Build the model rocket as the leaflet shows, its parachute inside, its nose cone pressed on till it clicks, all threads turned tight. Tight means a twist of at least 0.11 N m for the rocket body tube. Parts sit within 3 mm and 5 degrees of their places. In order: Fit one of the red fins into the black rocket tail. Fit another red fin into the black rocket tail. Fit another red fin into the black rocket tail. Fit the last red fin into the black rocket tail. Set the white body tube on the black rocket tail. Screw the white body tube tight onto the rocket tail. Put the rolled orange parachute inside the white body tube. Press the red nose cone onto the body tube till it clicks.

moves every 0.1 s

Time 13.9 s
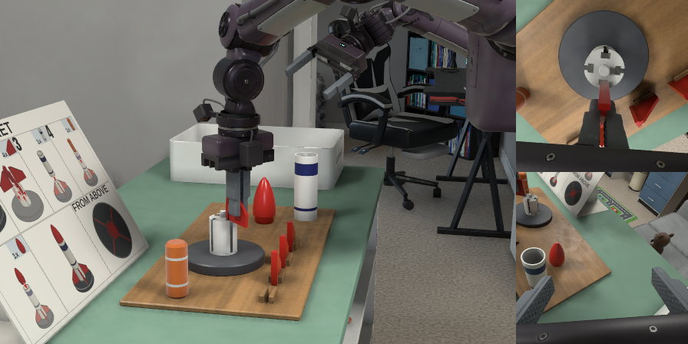C514 R529551652427552456435468569110e649543688 L496590543499600501579500562004e535492485

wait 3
L501500499
hold
hold
L501496499
L501493499
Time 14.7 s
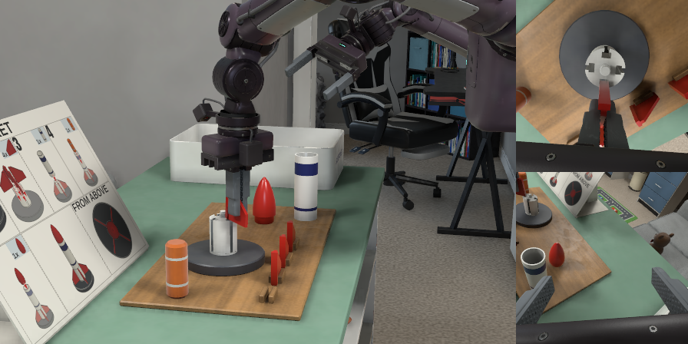C514 R529551652427552456435468569110e649543688 L496589542499600501579500562004e536492485

L500493499
L501495499
L501497499
hold
hold
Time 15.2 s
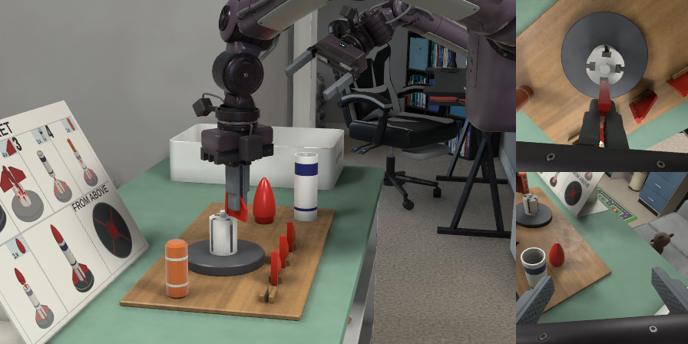C514 R529551652427552456435468569110e649543688 L496587542499600501579500562004e536491485

L500503499497500498500
L500506499495500496500
L500506500496499497500
hold
L503500500
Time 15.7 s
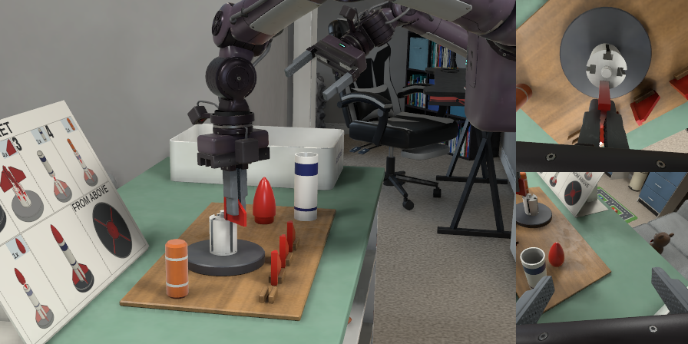C514 R529551652427552456435468569110e649543688 L496590543503600495578500563004e534491490

L504501500
L502502500
L501502499500501499500
L500502499
hold
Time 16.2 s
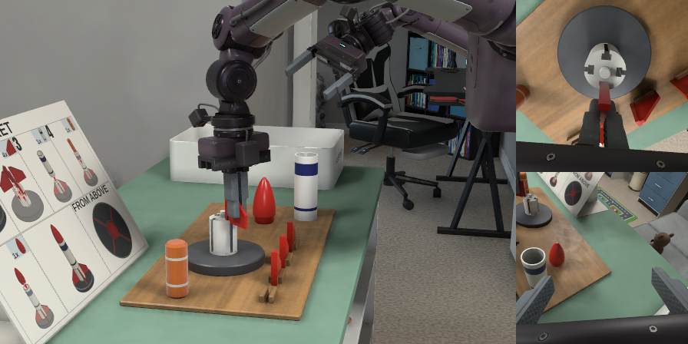C514 R529551652427552456435468569110e649543688 L496591543504600495578500562004e533492490

L501499499
hold
hold
hold
L501509499
L501519499
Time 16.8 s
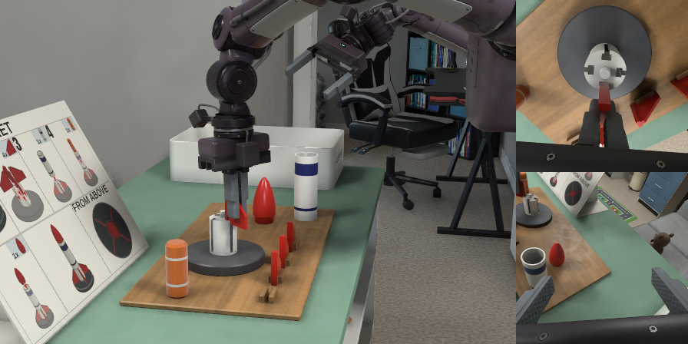C514 R529551652427552456435468569110e649543688 L496592543504600495578500562004e533493491

L501523499
L501523499
L501519499
L501513499500500501520
L501506499
